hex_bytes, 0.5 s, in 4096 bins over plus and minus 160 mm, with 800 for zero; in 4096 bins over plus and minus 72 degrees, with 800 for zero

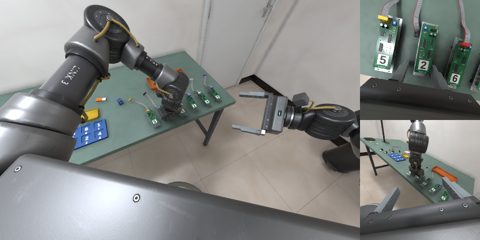R 208 325 268, -85 31 44, 29 -43 86, 110. L -66 551 411, -17 94 30, 88 0 48, 55. Camera 575, 0 82 57, 100 0 0

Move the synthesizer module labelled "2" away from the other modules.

8008008008008008000008067F783F800800800DD1
